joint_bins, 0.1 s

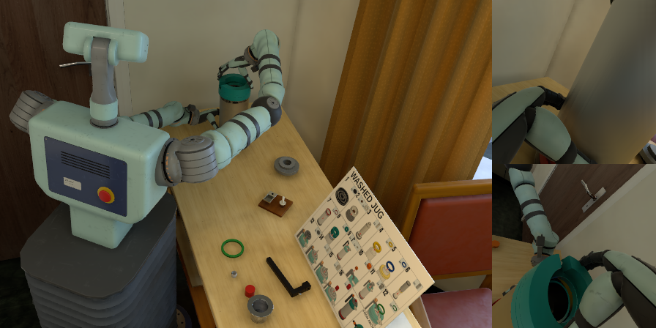R joints 86 39 -45 51 133 -103 -25, 629 -134 265, 0 0 -100, 8 100 0, 81, tips 10 -21 98, 19 96 99, 6 97 102. L joints 58 -3 -13 34 103 -39 1, 632 -118 75, -11 -94 -31, -99 12 0, 81, tips 12 13 102, 17 -91 104, 3 -89 105. Torso joints 227. Base. Camera -845 -642 1290, 72 21 -67, 35 -93 7

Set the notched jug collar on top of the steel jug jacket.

129 128 128 128 129 127 129 255 128 128 128 128 128 128 128 128 128 128 128 128 128 128 128 128 239 128 128 128 128 128 128 128 128 128 128 128 128 128
